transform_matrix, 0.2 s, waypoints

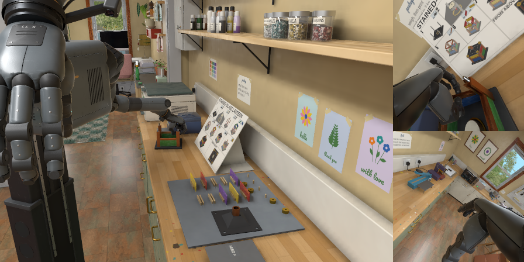R 479 -500 530, -1 0 -100, 50 -87 -1, 96, tips 17 -13 122, 29 106 123, 6 107 125, -18 107 121. L 90 801 60, -1 18 -98, -79 -60 -11, 0, tips 18 -34 107, 25 -55 109, 6 -45 63, -13 -42 57. Base. Camera 740 -762 660, -31 89 -32, 94 33 0
right matrix: 0.865 0.501 -0.009 0.479 0.501 -0.865 0.001 -0.500 -0.008 -0.005 -1.000 0.530; gripper: 0.096; thumb: 0.017 -0.013 0.122; index: 0.029 0.106 0.123; middle: 0.006 0.107 0.125; ring: -0.018 0.107 0.121
left matrix: 0.613 -0.790 -0.005 0.090 -0.776 -0.603 0.184 0.801 -0.149 -0.109 -0.983 0.060; gripper: 0.000; thumb: 0.018 -0.034 0.107; index: 0.025 -0.055 0.109; middle: 0.006 -0.045 0.063; ring: -0.013 -0.042 0.057
base: 0.000 0.000 0.000

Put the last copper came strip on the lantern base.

right matrix: 0.865 0.501 -0.010 0.479 0.501 -0.865 0.001 -0.500 -0.008 -0.005 -1.000 0.530
left matrix: 0.613 -0.790 -0.006 0.091 -0.776 -0.603 0.184 0.799 -0.149 -0.108 -0.983 0.052; thumb: 0.018 -0.038 0.106; index: 0.025 -0.051 0.106; ring: -0.013 -0.041 0.058
